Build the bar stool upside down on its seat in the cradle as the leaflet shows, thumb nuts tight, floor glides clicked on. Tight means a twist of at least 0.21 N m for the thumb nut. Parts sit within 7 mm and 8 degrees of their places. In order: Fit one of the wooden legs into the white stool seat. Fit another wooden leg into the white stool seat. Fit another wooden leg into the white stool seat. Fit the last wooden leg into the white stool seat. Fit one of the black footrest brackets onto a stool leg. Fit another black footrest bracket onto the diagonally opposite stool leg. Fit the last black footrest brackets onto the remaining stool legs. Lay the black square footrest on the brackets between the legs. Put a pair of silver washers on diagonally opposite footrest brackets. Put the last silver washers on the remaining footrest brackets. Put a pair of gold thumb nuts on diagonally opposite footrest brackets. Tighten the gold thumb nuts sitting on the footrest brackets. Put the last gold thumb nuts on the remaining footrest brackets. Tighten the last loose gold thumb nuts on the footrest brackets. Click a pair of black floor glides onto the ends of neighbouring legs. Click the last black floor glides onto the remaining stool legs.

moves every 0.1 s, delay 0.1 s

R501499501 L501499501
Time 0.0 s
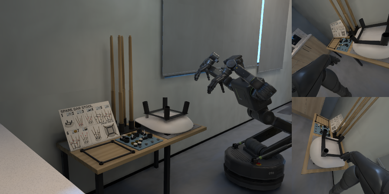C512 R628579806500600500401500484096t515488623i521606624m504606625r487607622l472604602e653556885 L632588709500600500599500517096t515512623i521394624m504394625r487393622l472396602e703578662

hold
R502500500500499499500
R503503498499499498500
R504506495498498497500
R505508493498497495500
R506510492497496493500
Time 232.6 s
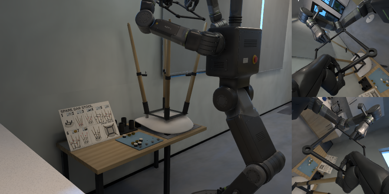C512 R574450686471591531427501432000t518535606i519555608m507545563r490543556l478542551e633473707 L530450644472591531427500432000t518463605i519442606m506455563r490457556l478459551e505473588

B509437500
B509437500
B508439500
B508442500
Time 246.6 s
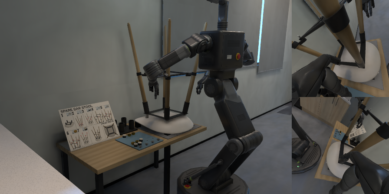C512 R627603781507600497411505454096t515488623i524605624m506606626r490540566l478539559e712531771 L521598719505600504486505401096t515512623i524395624m506393625r490460566l479461560e510539616

B471558458
B470560457
B471559458
B472557459
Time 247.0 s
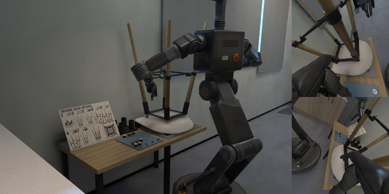C512 R628603755506600497407505465096t515488623i524605624m506606626r490540566l478539559e712531735 L515598707506600504474505404096t515512623i524395624m506393625r490460566l479461560e492539607

B474553462
B477545467
B481537473
B485528479
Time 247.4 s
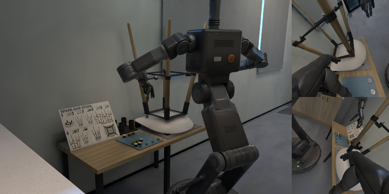C512 R626603731506600496403505476096t515488623i524605624m506606626r490540566l478539559e707531702 L508598696507600504463506407096t515512623i524395624m506393625r490460566l479461560e474539599

B490518486
B496508494
B500507495
B502516487
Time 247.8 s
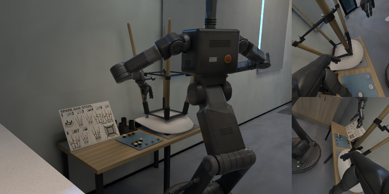C512 R625603722506600496402505480096t515488623i524605624m506606626r490540566l478539559e704531689 L505598692507600503459506409096t515512623i524395624m506393625r490460566l479461560e468539597

B503529476
B503540468
B504549461
B505556455
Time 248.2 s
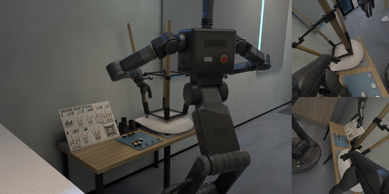C512 R622603718505600495401504486096t515488623i524605624m506606626r490540566l478539559e698531680 L501598695506600502453505412096t515512623i524395624m506393625r490460566l479461560e456539601

B505560451
B506560451
B506559451
B506556454
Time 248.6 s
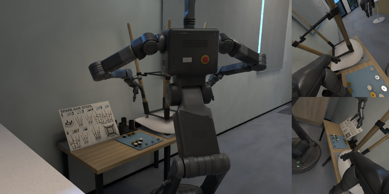C512 R610603705505600495400505500096t515488623i524605624m506606626r490540566l478539559e682531657 L487598699507600502442505419096t515512623i524395624m506393625r490460566l479461560e431539614

B504550459
B503542466
B502531475
B502518485
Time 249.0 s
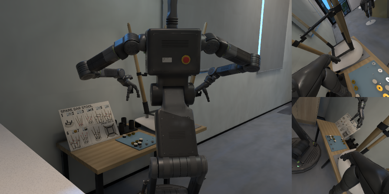C512 R599603696505600494401505512096t515488623i524605624m506606626r490540566l478539559e665531639 L476598706508600501432506427096t515512623i524395624m506393625r490460566l479461560e410539627

R504501501500500500500 B501507494
hold
hold
hold
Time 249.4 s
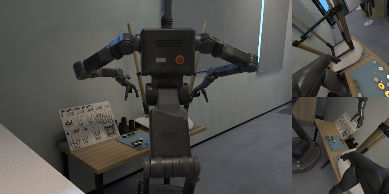C512 R598603695505600494401505515096t515488623i524605624m506606626r490540566l478539559e660531636 L475598707507600500430505429096t515512623i524395624m506393625r490460566l479461560e406539631

R497498499
hold
hold
hold
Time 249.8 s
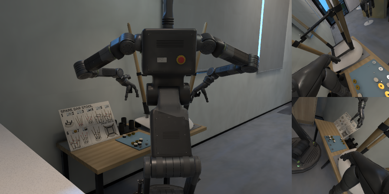C512 R597603694505600494401505515096t515488623i524605624m506606626r490540566l478539559e660531636 L475598707507600500430505429096t515512623i524395624m506393625r490460566l479461560e406539631

hold
hold
hold
hold
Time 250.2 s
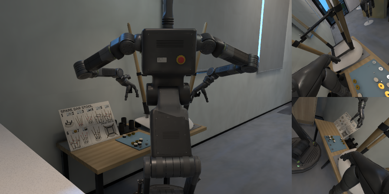C512 R598603694504600494401505515096t515488623i524605624m506606626r490540566l478539559e660531636 L475598707507600500430505429096t515512623i524395624m506393625r490460566l479461560e406539631

hold
hold
hold
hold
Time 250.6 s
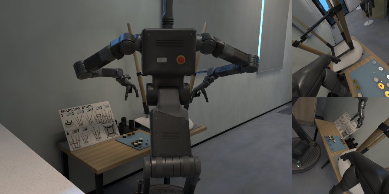C512 R597603694505600494401505515096t515488623i524605624m506606626r490540566l478539559e660531636 L475598707507600500430505429096t515512623i524395624m506393625r490460566l479461560e406539631

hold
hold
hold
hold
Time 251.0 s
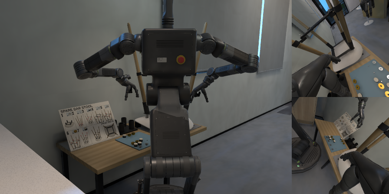C512 R598603694505600494401505515096t515488623i524605624m506606626r490540566l478539559e660531636 L475598707507600500430505429096t515512623i524395624m506393625r490460566l479461560e406539631

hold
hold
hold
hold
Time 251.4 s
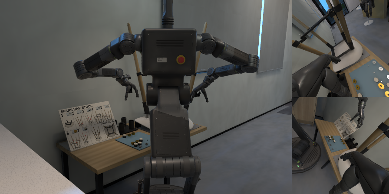C512 R598603694505600494401505515096t515488623i524605624m506606626r490540566l478539559e660531636 L475598707507600500430505429096t515512623i524395624m506393625r490460566l479461560e406539631

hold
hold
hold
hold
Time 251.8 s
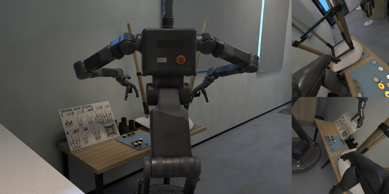C512 R597603694505600494401505515096t515488623i524605624m506606626r490540566l478539559e660531636 L475598707507600500430505429096t515512623i524395624m506393625r490460566l479461560e406539631

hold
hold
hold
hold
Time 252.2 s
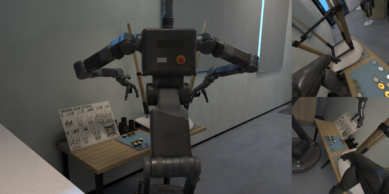C512 R597603694505600494401505515096t515488623i524605624m506606626r490540566l478539559e660531636 L475598707507600500430505429096t515512623i524395624m506393625r490460566l479461560e406539631

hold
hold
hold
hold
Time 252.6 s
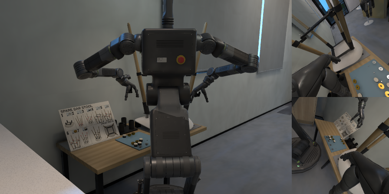C512 R597603694505600494401505515096t515488623i524605624m506606626r490540566l478539559e660531636 L475598707507600500430505429096t515512623i524395624m506393625r490460566l479461560e406539631

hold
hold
R499503500e499508498 L500504500e501506499
R499511500e498520496 L500511500e502517498
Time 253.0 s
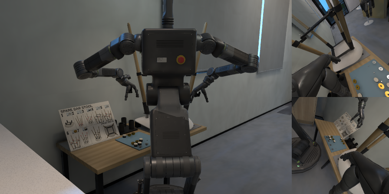C512 R597603694505600494401505515096t515488623i524605624m506606626r490540566l478539559e660531636 L475598707507600500430505429096t515512623i524395624m506393625r490460566l479461560e406539631

R500520499e497530495 L500520499e503527497
R500522499e497533495 L499522499e502529497
R500519500e498530496 L500519500e502527498
R500513500e498522496 L500512501e502520499
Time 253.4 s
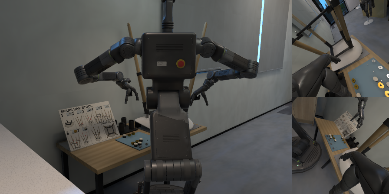C512 R597610694504600494401505515096t515488623i524605624m506606626r490540566l478539559e659541634 L475605707507600500430505429096t515512623i524395624m506393625r490460566l479461560e407548630

R500504501e498512497 Le501510499
hold
hold
hold
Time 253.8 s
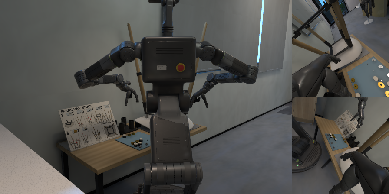C512 R597613695504600494401505515096t515488623i524605624m506606626r490540566l478539559e659547633 L475608707507600501430505429096t515512623i524395624m506393625r490460566l479461560e408553629

hold
hold
hold
hold
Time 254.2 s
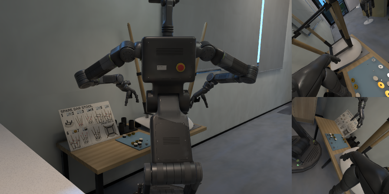C512 R597613695505600494401505515096t515488623i524605624m506606626r490540566l478539559e659547633 L475608707507600500430505429096t515512623i524395624m506393625r490460566l479461560e408553629

hold
hold
hold
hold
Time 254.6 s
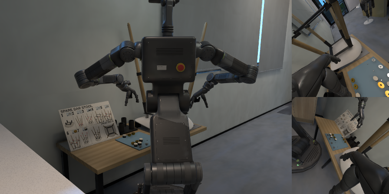C512 R597613695504600494401505515096t515488623i524605624m506606626r490540566l478539559e659547633 L475608707507600500430505429096t515512623i524395624m506393625r490460566l479461560e408553629

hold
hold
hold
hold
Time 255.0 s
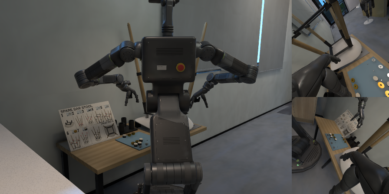C512 R597613695504600494401505515096t515488623i524605624m506606626r490540566l478539559e659547633 L475608707507600500430505429096t515512623i524395624m506393625r490460566l479461560e408553629

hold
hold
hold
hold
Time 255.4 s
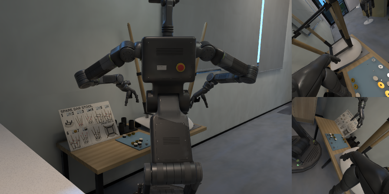C512 R597613695505600494401505515096t515488623i524605624m506606626r490540566l478539559e659547633 L475608707507600500430505429096t515512623i524395624m506393625r490460566l479461560e408553629

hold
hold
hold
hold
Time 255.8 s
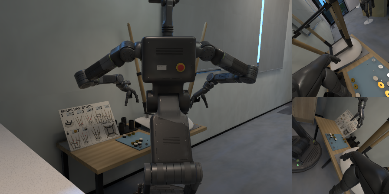C512 R597613695505600494401505515096t515488623i524605624m506606626r490540566l478539559e659547633 L475608707507600500430505429096t515512623i524395624m506393625r490460566l479461560e408553629

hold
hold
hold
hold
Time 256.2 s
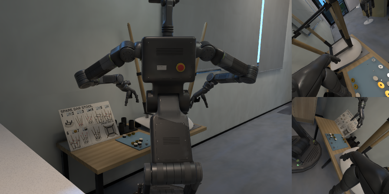C512 R597613695505600494401505515096t515488623i524605624m506606626r490540566l478539559e659547633 L475608707507600500430505429096t515512623i524395624m506393625r490460566l479461560e408553629

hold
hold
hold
R485507499500501500500t500508502i500497501m500498500 L505508494500497500500t500498501i500503501m500503500
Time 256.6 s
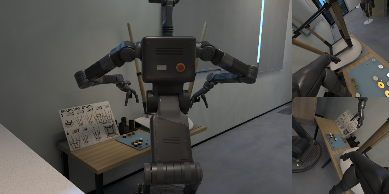C512 R597613695505600494401505515096t515488623i524605624m506606626r490540566l478539559e659547633 L475608707507600500430505429096t515512623i524395624m506393625r490460566l479461560e408553629

R470516498501503501500t500514502i500491501m500492500 L510519488500494501500t500493501i500509501m500509500
R456522496501504501500t500516501i500488500m500489499 L515529482499491501500t500488501i500512500m500513500
R451524495501505501500t500511500i500490500m500489500 L517533480499489501500t500487500i500510499m500512500
R447525494501504501500t500510500i500490500m500489500 L519536477499488501500t500491500i500510499m500512500
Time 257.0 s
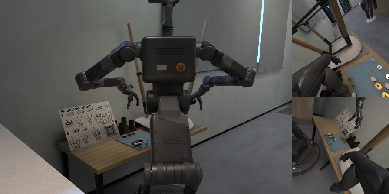C512 R588619694504600494402505518081t515501625i523595626m506598626r490540566l478539559e655554635 L478615703506600500436504424087t515506624i523405626m506402625r490460566l479461560e409557626

R447525493501504502500t500512500i500488500m500488500 L519537476500487501500i500512500m500512500
R446525493502505502500t500513500i500490500m500488500 L519536475500487502500t499497498i500514500m500512500
R446525493502505501500t500511500i500489500m500488500 L519535474500487502500t499491500i500513500m500512500
R448526495502505501500t500499500i500497500m500495500 L519533474500487502500t500487500i500505500m500510500
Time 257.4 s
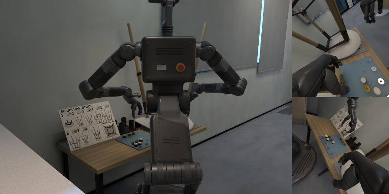C512 R566629691501600495403502524052t515515625i523582626m506583625r490540566l478539559e643568637 L486630693505600500450503413062t515496624i523420625m506418625r490460566l479461560e418569617

R449528498502506501500t500509498i500494499m500495499r500500499l501500499 L520533473499486502500t500488500i500504500m500505500
R450530501502508500500t500500499i500497500m500498500r500500501l501500500 L520532473500485502500t500494500i500499500m500500501
R450531503502509500500i500498500m500498500 L521532472500485502500t501492499i500507499m500506499r500500499l500500499
R453534504502509500500t501514497i499492499m500491498r500500499l500500499 L519533473500486502500t500499500i500501500m500502500r500499500l500499500
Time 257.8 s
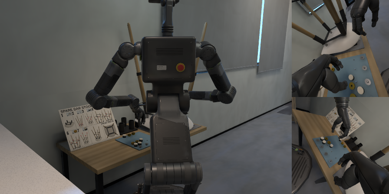C512 R544641690500600497405501533038t515523624i523574625m506575625r490540566l479539559e626580637 L494644682503600500468501405041t515482624i523427625m506427625r490460566l479461560e432580603

R456537505502508500500t500500501i500498500m500498500r500501500l500500501 L518534475500487502500t500498500m500502499r500500501
R466538504502507500500t500506499i500496499m500496499r500500499l500501500 L513533482500490502500t501485497i499506499m500506498r500500499l500500499
R478534503501505500500t499494501i501502500m500502501r500500501l500500501 L508527490500494501500t500499500i500500501m500499500r500500501l501500500
R490522502t500496501 L503516496m500497501
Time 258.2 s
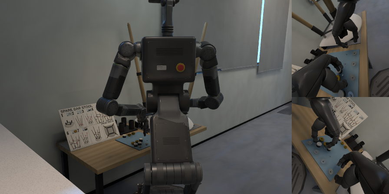C512 R526656692500600499410500543030t515526624i523570625m506571625r490540566l479539559e607588636 L501657672501600500486500401030t516476624i523430625m506431624r490460566l478461559e449586590

R497508502 L501506499i501496501r500500501l500500501
R501501502
hold
hold
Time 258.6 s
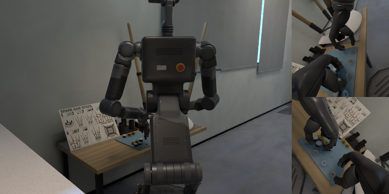C512 R524661692500600500411500545035t515522625i524571625m506572625r490540566l479539560e602589636 L502662671500600500488500401035t515478624i524428626m506429625r490460566l479461560e452587588

hold
hold
R501501502 L500500502
hold
